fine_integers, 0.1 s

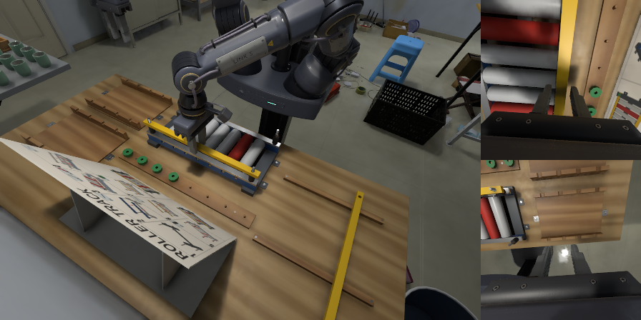R 423 -382 1060, 0 0 -100, 3 -100 0, 34. L 544 -18 895, -1 0 -100, 100 2 -1, 32. Camera 878 279 1372, -57 -27 -77, -50 86 7
42337,-38235,106036,-31382,-396,9,3408,54436,-1815,89464,-21949,-22449,87,3212

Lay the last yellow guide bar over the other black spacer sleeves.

42336,-38224,106039,-31388,-396,9,3408,54535,-899,91589,-22291,-22211,69,3212
